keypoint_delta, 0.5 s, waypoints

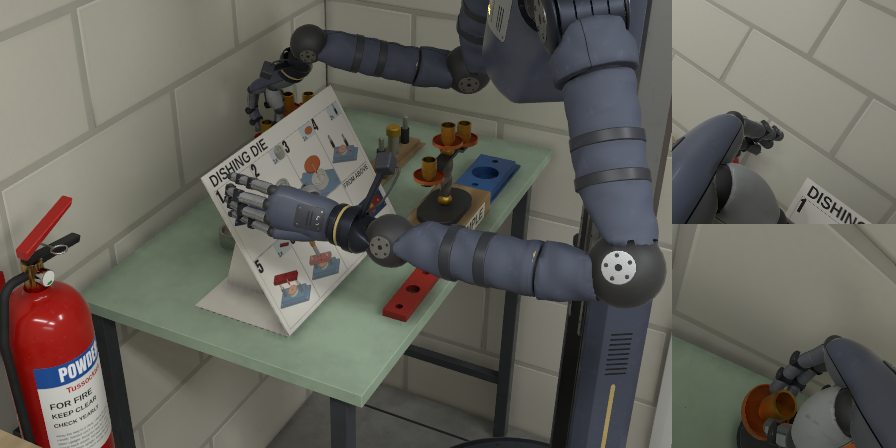R -155 847 1808, -1 100 0, -79 0 62, 22, tips 14 28 124, 24 64 125, 7 64 125, -9 40 60, -21 39 54. L -107 686 1259, -42 18 89, 88 32 35, 96, tips 15 12 123, 21 -106 124, 4 -106 125, -13 -107 122, -28 -104 102. Base. Camera 989, -1 51 86, 100 2 0

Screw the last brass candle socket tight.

R499500500517499524485499479t500498500i500505500m500505500r500500502l500500502 L501499501499501501499501501 B500500500
